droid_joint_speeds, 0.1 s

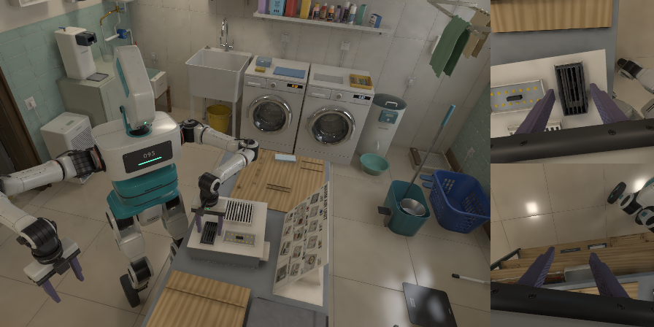R joints 129 65 -122 93 -74 94 0, 451 -411 188, 0 0 -100, -41 91 0, 71. L joints 92 28 -84 97 -87 97 26, 457 96 127, 0 0 -100, -69 -72 0, 72. Torso joints 361. Base. Camera 1150 -323 1105, -61 51 -61, 60 80 7

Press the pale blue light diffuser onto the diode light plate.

[0.00, -0.01, 0.00, 0.00, 0.00, 0.00, 0.01, 0.45, 0.16, 0.23, 0.13, 0.18, 0.20, 0.18, -0.02, 0.44, 0.000, 0.000, 0.000, 0.00]
